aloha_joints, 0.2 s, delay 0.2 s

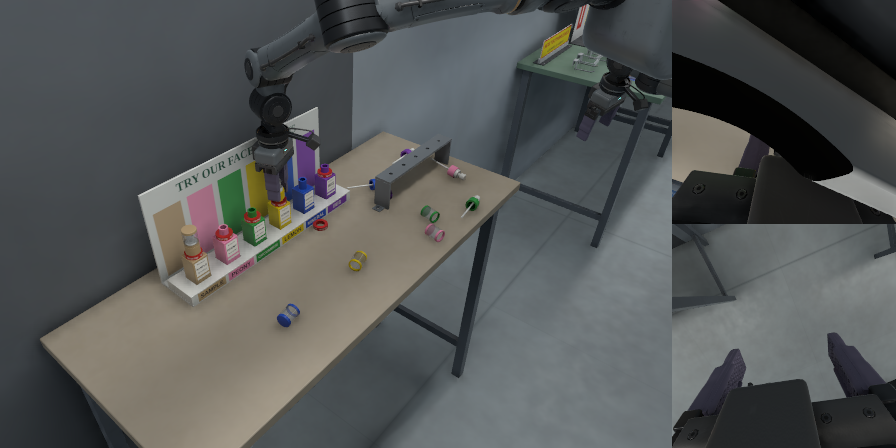R joints -29 10 -7 129 -5 -89 1, 299 -238 933, 19 -6 -98, 25 -96 11, 94. L joints 52 82 -85 74 -58 3 131, 337 648 938, 0 0 -100, 74 -68 0, 29. Torso joints 578. Base. Camera -647 919 1611, 73 -31 -60, -39 -92 0
[0.914, 1.424, -1.480, 1.298, -1.009, 0.059, 2.283, 0.31, -0.501, 0.182, -0.121, 2.250, -0.083, -1.551, 0.018, 1.00, 0.578, 0.000, 0.000, 0.000]

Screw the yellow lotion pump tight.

[0.928, 1.423, -1.501, 1.298, -1.004, 0.059, 1.599, 0.17, -0.502, 0.181, -0.121, 2.250, -0.083, -1.552, 0.018, 1.00, 0.578, 0.000, 0.000, 0.000]
